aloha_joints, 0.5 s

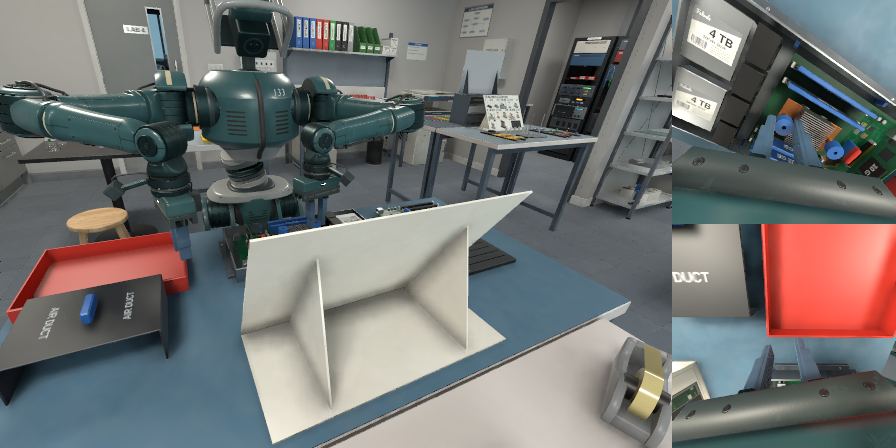R joints 96 52 -99 104 -87 85 128, 457 -241 82, 0 0 -100, -97 -23 0, 30. L joints 94 28 -99 110 -90 82 99, 396 68 63, 0 0 -100, 29 -96 0, 24. Torso joints 401. Base. Camera 1068 -214 419, -80 40 -44, 43 90 5
[1.634, 0.494, -1.722, 1.921, -1.562, 1.440, 1.721, 0.22, 1.675, 0.910, -1.724, 1.811, -1.524, 1.489, 2.228, 0.27, 0.401, 0.000, 0.000, 0.000]

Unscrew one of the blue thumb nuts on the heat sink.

[1.633, 0.493, -1.722, 1.918, -1.561, 1.440, 2.750, 0.16, 1.674, 0.910, -1.724, 1.811, -1.525, 1.488, 2.228, 0.27, 0.401, 0.000, 0.000, 0.000]
